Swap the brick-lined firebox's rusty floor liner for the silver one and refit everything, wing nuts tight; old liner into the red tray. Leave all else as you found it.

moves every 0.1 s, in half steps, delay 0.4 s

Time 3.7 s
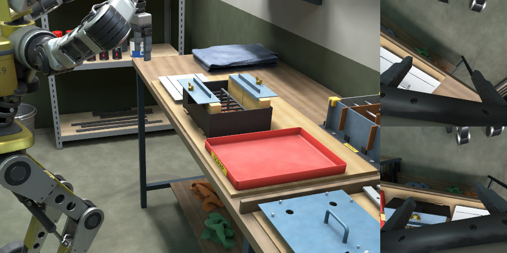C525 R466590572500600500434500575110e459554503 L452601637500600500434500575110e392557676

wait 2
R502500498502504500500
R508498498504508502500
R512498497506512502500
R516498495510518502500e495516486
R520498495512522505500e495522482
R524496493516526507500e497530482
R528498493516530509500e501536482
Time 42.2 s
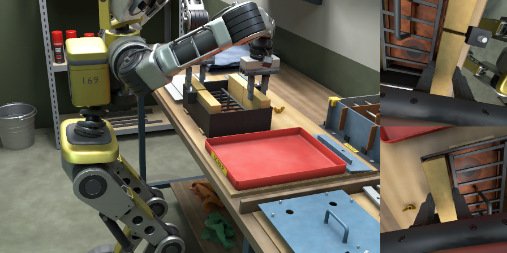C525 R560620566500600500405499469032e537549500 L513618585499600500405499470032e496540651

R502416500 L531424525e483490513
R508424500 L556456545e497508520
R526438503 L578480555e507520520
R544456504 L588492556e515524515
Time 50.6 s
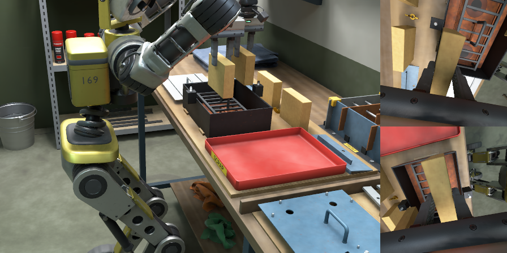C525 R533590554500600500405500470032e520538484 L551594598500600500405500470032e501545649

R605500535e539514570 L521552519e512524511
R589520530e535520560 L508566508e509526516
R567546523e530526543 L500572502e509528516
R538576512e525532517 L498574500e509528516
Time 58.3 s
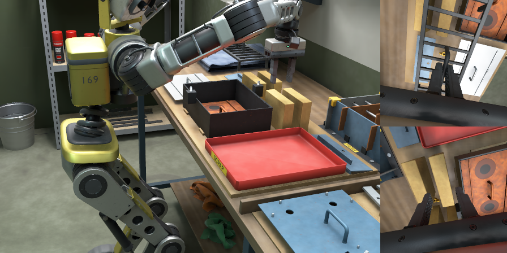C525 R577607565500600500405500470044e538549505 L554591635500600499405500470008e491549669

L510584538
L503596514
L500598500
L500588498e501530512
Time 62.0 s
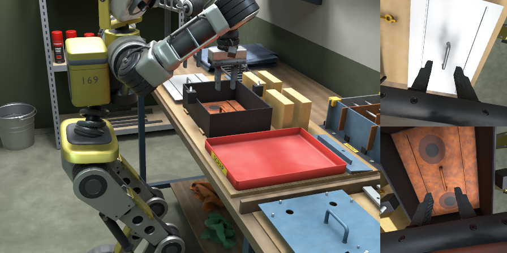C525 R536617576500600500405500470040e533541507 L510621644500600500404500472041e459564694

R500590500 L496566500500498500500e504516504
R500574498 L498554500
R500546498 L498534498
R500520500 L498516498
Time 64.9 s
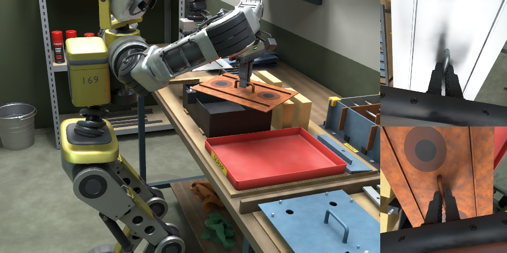C525 R549605547499600500442500419008e528551480 L514606631499600499405499470008e466555688

R538496408500434498500 L538492406e564480421
R538508410500446500500 L538492404e560486417
R534528419500460500500 L538492406e554490414
R522558445500478500500 L536492406e546494412
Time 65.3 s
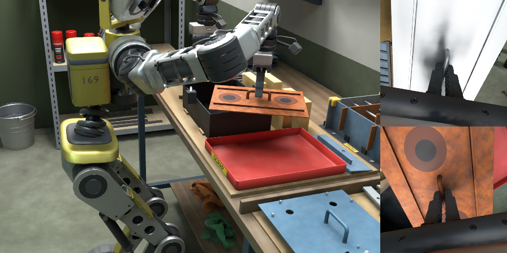C525 R556605529499600500492500400008e523560468 L522606611499600500404499470008e483547674

R509578472498492498500 L534490409e540500414
R500572492 L529490427e529502427
R500550502 L522490449e518502449
R498522504 L511492474e509500472
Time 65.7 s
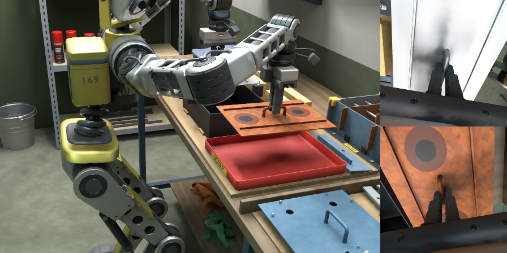C525 R564610511499600501529501404008e517569459 L531606590499600500404499470008e496544657

hold
R498490502 L500490504500500498500
hold
hold
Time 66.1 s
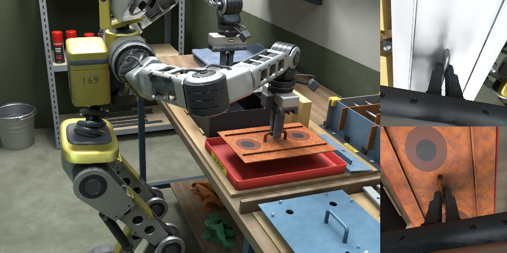C525 R565626509500600500530500405008e515575456 L536606575499600499404499471008e503545640

L498492500
hold
hold
hold
R496496500502500500500 L496512502500498502500
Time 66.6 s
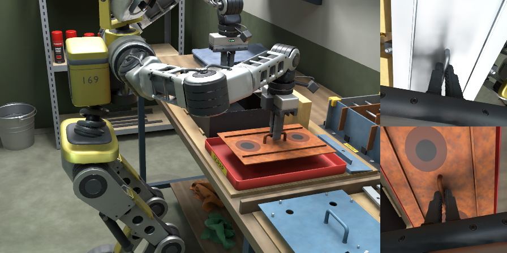C525 R565626509500600500530500405008e515575456 L537606576500600500404500471008e503545640

R494506500504500500500 L496534502
R496518498 L496556502
R498526498502500500500 L498566502
R496526500 L498572502
R496524500 L498570502
R498516500 L498566500e516528491
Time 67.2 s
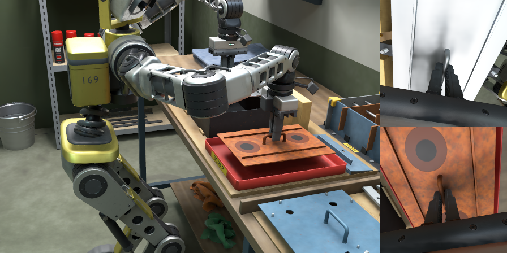C525 R564627509500600501530501405008e515576456 L536610576499600499405499470008e505546640

R498510500 L498558500e514524491
R500504502 L496540500e510518492
R498502502 L496522502e506512494
L498506502500500500500e502504496
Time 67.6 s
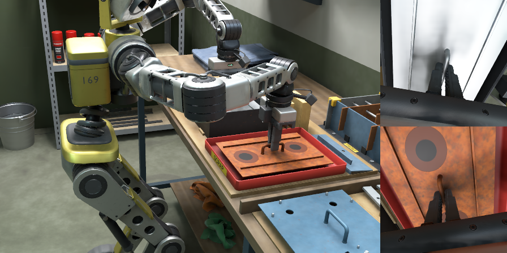C525 R564635508500600502530502405008e514578455 L536627576499600499405499470008e509553640

Le500498498
hold
hold
R500500500500500500532 L498500500500500500532
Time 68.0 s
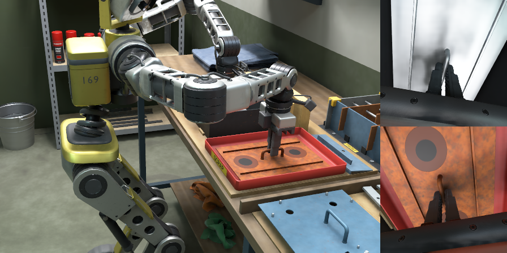C525 R564638508500600502530502405008e514579455 L536638576499600500405499470008e511558639

hold
hold
hold
hold
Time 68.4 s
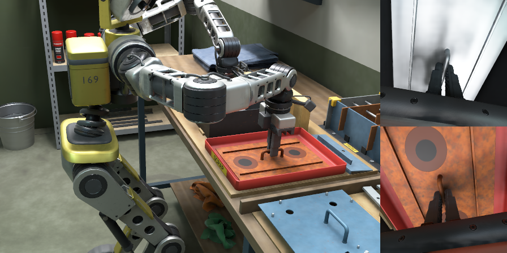C525 R564638508500600502530502405012e514579455 L536638576499600500405499470008e511558639

R498500500
hold
hold
R500496500 L500496502
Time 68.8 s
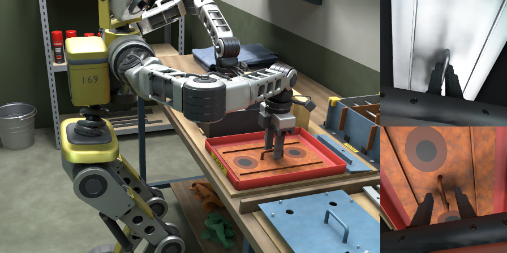C525 R564638508500600502530502405040e514579455 L536638576499600500405499470008e511558639

R500482500 L500476502
R500464500 L500448500
R500442500 L502418500
R500424500 L500398500
R500414500e502474506 L500390504e472454505
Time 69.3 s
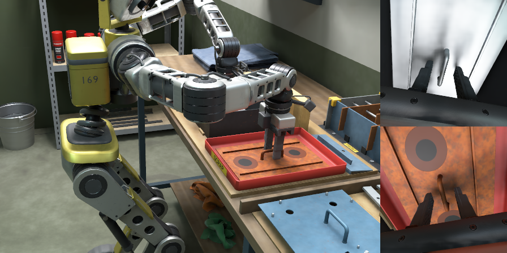C525 R564638508500600502530502405040e514579455 L536638576499600500405499470040e511558639

R500412500e504470508 L503398512e472458509
R502418506e509470512 L512428543
R503428518500504500500e517468519 L523462573
R510452542498522502500e527462529 L528486597
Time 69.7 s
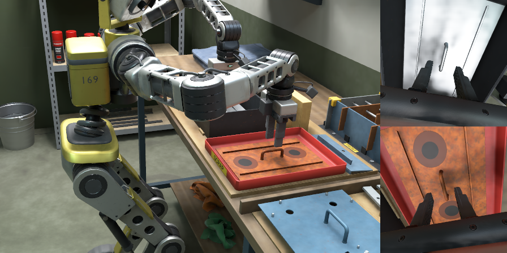C525 R564627508500600502530502405040e514577455 L536623576499600499405499470040e508551640

R515476565498542502500 L529498605
R519492579500560502500 L531502609
R520498583500570500500 L533500610
R520500581500576500500 L531500607
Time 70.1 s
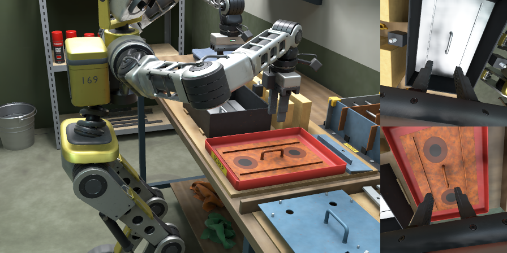C525 R564608511500600502527502404040e518568460 L539606587499600499405499470040e501546650

R519500579500580500500e535462562 L531500607502500498500e474512549
R519500577500582500500 L531500607e474512543
R517500577500582500500 L531500607e478516537
R519500579500580500500 L531500609e483518531
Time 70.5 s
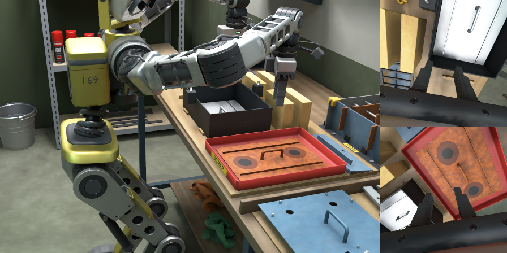C525 R568606525500600501489501401040e525562468 L545606607499600499405499470040e497550661

R520500581500578500500 L533500610
R520500583500570500500 L531500607
R518504581500556500500 L531502603
R515508563500534500500 L524510583
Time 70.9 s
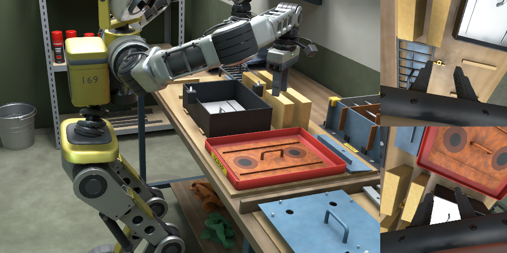C525 R572606544500600501430501428040e533553485 L553607633500600500405500470040e491554672

R510512540500516500500 L517516559
R505508518 L509512530
hold
hold
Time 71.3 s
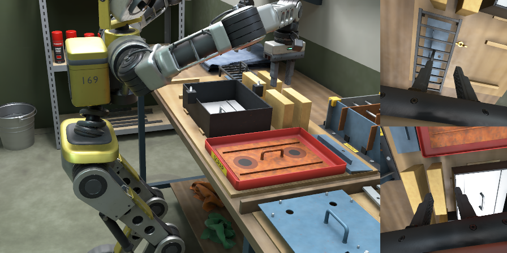C525 R576606560500600500407500464040e537550498 L558607653499600500405499470040e490557675

hold
hold
hold
hold
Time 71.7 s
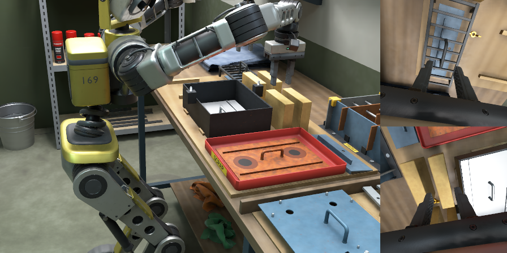C525 R577608565500600500404500470040e539551504 L561609661500600500405500470040e490560676

R502500498
hold
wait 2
L502518498
L502540498500500498500
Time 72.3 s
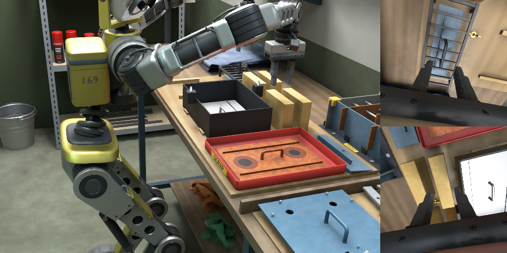C525 R577608565500600500405500470040e539551504 L561609661500600500405500470040e490560676

L502560500
L502566500
L500556498
L500536498e502508502
L500516500
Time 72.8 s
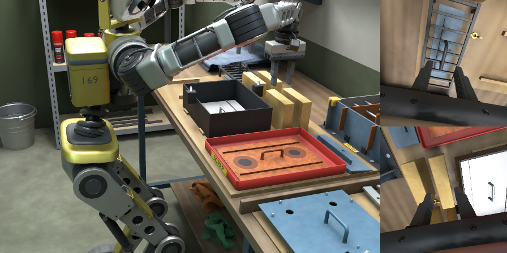C525 R578608565500600500405500470040e539551504 L561613661500600500405500470040e491561677

hold
hold
L500498500500500500460
hold
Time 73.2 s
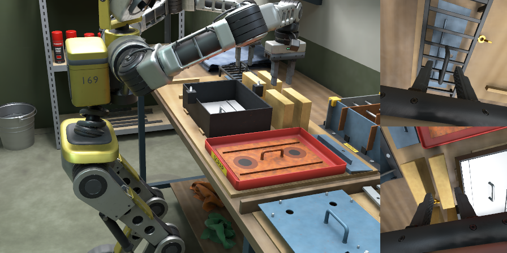C525 R578608565500600500405500470040e539551504 L561625661500600500405500470040e491565678

hold
L500500500
hold
hold
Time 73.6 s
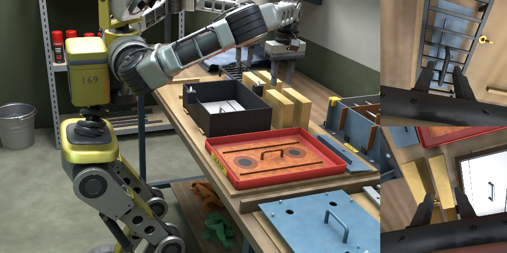C525 R577608565500600500405500470040e539551504 L561625661501600500405501470007e491565678

L500476500
L500448500
L502412498
L498390498
L498382494
L495390480
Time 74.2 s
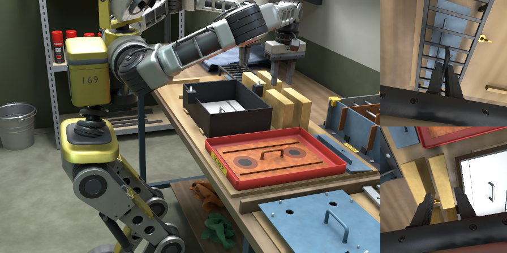C525 R578608565500600500405500470040e539551504 L561622661500600500405500470008e491565678

L486418451
L475448421e495464480
R498500500 L470474403e495470482
L469488397e499476482
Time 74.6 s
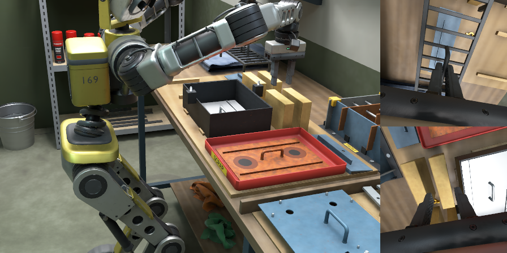C525 R578608565500600500405500470040e539551504 L561600660500600500405500470008e491557675

L469496395e505480478
L469498395e509480472
L469498395e511480466
L469496395e516480463
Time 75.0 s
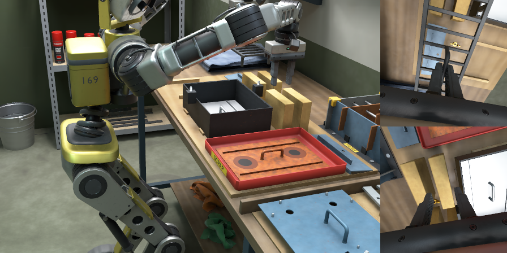C525 R577608565500600500405500470040e539551504 L556591643501600500405501470008e490550670

L469496395e518480457
L469496395e518480451
L471496395e516482445
L471496395e517482439
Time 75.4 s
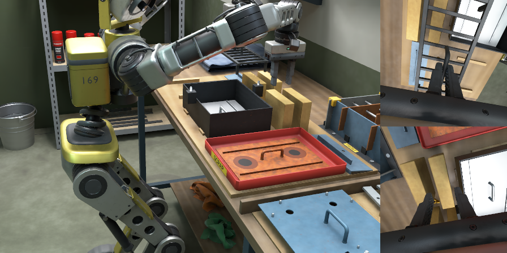C525 R577608565500600500405500470040e539551504 L548591618501600500405501470008e493545663

L469496395e517482435
L468494399e515484433
L474494415e511488442
L483496439e506494456
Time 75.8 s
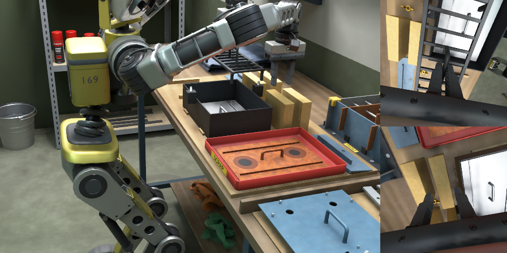C525 R577608565500600500405500470040e539551504 L543592598501600500405501470008e496542655

L491498468e503496476
Le500498492
hold
hold
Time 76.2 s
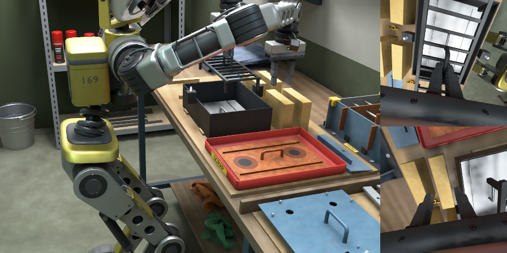C525 R577608565500600500405500470040e539551504 L537591578501600500405501470008e499539641

hold
L500520500500502502500
L500548500
L500578502500500502500
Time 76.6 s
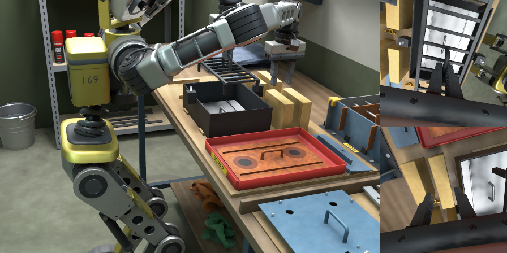C525 R577608565500600500405500470040e539551504 L536592576501600500405501470008e499539638

L500594502
L498598500e522532503
L498588500e518528497
L498562500e514522497
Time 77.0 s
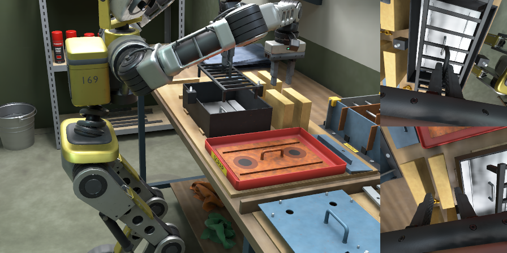C525 R577608565500600500405500470040e539551504 L537599576500600500404500471008e501541638

L500534500e508514498
L500512500e504504498
hold
hold
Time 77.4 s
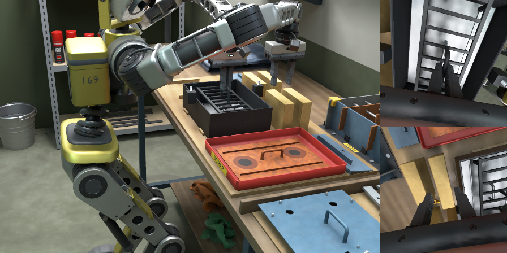C525 R577608565500600500405500470040e539551504 L536619576499600500405499470008e505547639

hold
L498500500500500500533
hold
hold
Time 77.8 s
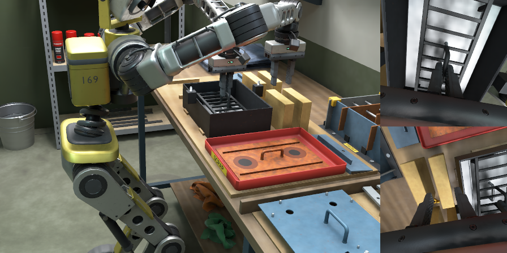C525 R577608565500600500405500470040e539551504 L536622576499600500405499470008e507549639

hold
L500498500
L500476500
L502452502
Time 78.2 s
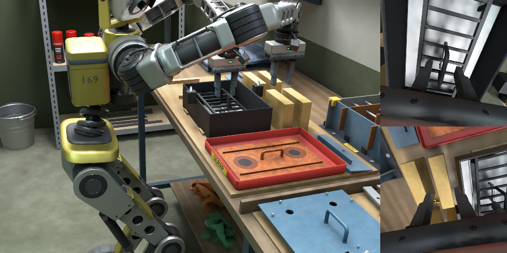C525 R577608565500600500405500470040e539551504 L536622576500600500405500470041e507549639

L508432508
L517426519500500500507
L538446544
L557476569
L568496583e498516534
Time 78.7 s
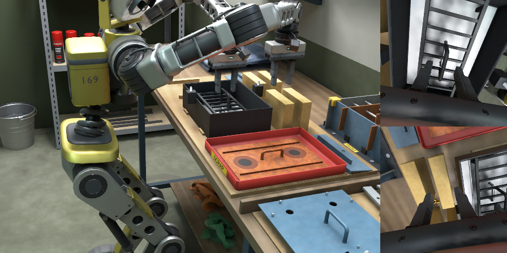C525 R577608565500600500405500470040e539551504 L536618576500600500405500470041e506548639

L570500583e501516528
L570500583
L568502581
L557510567
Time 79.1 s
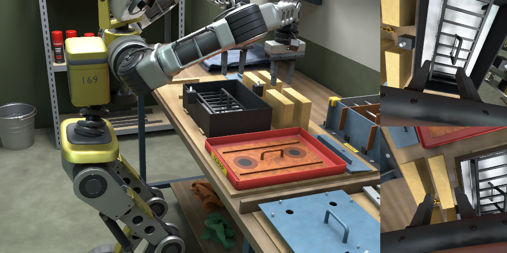C525 R577608565500600500405500470040e539551504 L546606587499600500405499470048e503547646

L540514546
L521510523
hold
L500500500
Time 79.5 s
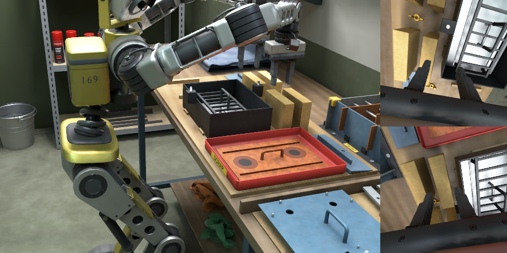C525 R577608565500600500405500470040e539551504 L559607602499600500405499470048e504551650

hold
R500502500500500500508 L500502500500500498500
R502518500 L498516500
R502536500 L498534500
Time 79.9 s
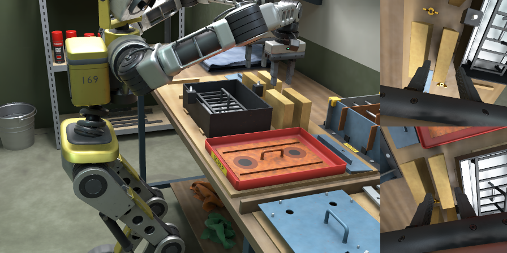C525 R577608565500600500405500470040e539551504 L564608609499600500405499470048e506554650

R502554502 L500554500
R502562502 L500562500
R500552500 L500552500
R500534498 L500532500502500498500
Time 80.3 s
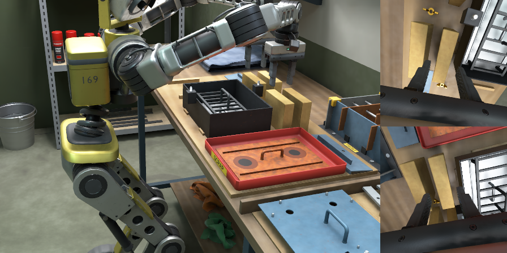C525 R577609565500600500405500470048e539551504 L564610609500600500405500470048e505554651

R500514500 L498514500
R500504500 L500504500500500500500
hold
R500500500500500500460 L500498500500500500460
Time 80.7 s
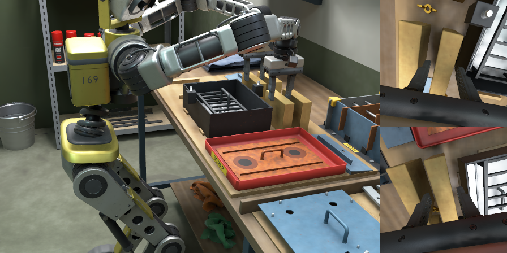C525 R578622565500600500405500470048e542556503 L564622609500600500405500470048e507559653

R500500500500500500460 L500498498500500500460
R500500500500500500460 L500500500500500500460
L500500500500500500490
L500500500500500500490
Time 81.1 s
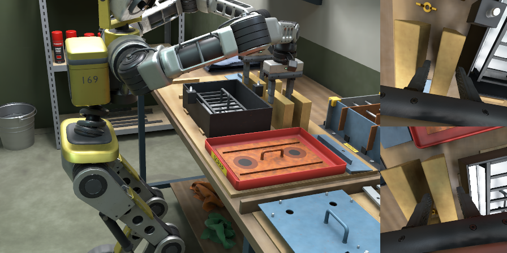C525 R578623565500600500405500470048e542556503 L564623609501600500405501470048e507559653

R500500500500500500467 L500500500500500500490
hold
hold
hold
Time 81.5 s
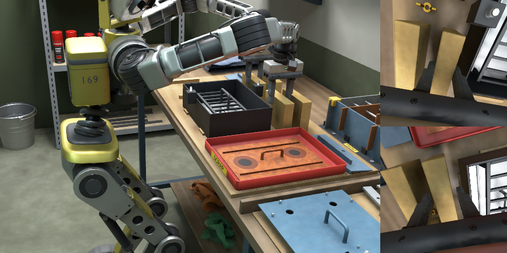C525 R578623565500600500405500470033e542556503 L564623609500600501405501470032e507559653

hold
R500476500 L500490500
R500450500 L500478500
R500412502 L498456500
R498388502 L498436498e488468491
R496380500 L498424500
R490390498 L500422500
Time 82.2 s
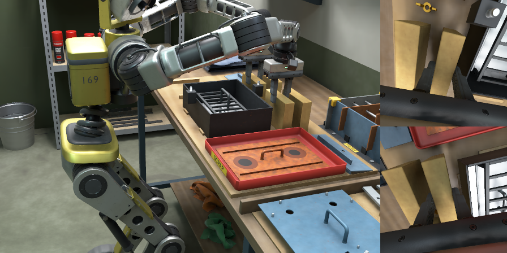C525 R578619565499600500404499470032e541555503 L564622609500600501405500470032e507559653

R466416491e472462491 L498426498
R439444481e467466467 L498428498
R413470470e464476444 L494428496
R399486470e465486436 L490432492
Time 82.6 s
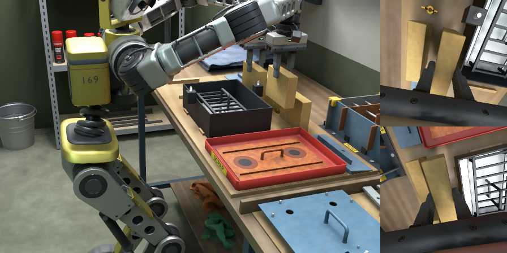C525 R578599565500600500405500470032e538549504 L564610609500600501405500470032e506554651

R395494469e465490438 L479448483
R395496469e464492444 L469462475
R393496475e464492452 L457478466
R391496483e468490465 L452490462
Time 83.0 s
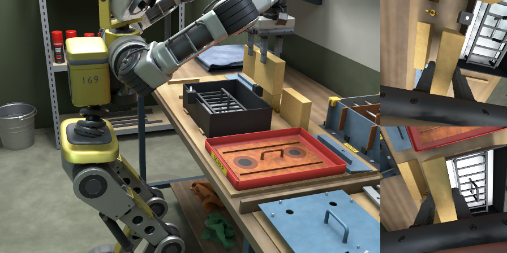C525 R561590560500600500405500470032e530542494 L563594608500600501405500470032e503548648

R392496495e471486479 L456500464
R402498504e474482493 L465504472
R430510507 L477510483
R460520504 L488514493
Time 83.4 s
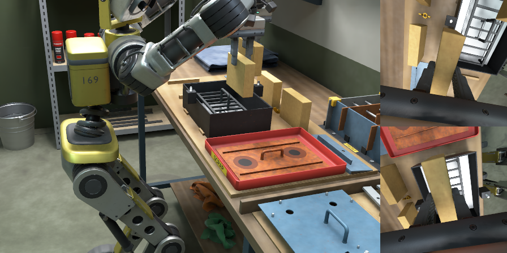C525 R541590555500600500405500470032e524541486 L556590602500600501404501470032e501545647

R484516503 L498510498
hold
R498496500
hold
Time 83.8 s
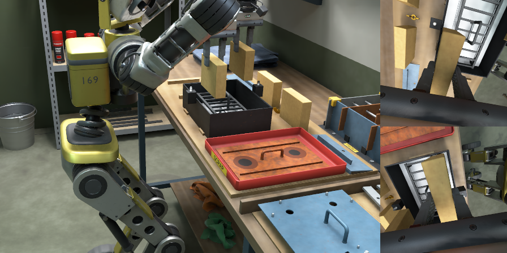C525 R524592555500600500405500470032e519538483 L550592597500600500404501470032e499543648

hold
L498494500
R498494502
L496492500
R498496502
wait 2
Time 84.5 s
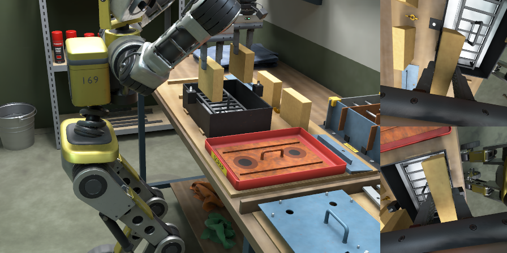C525 R523594555500600500405500470032e520538483 L550594597500600501405500470032e500543648

hold
R500518498 L500518498
R500544498 L500544498498500500500
R498568496 L502570500
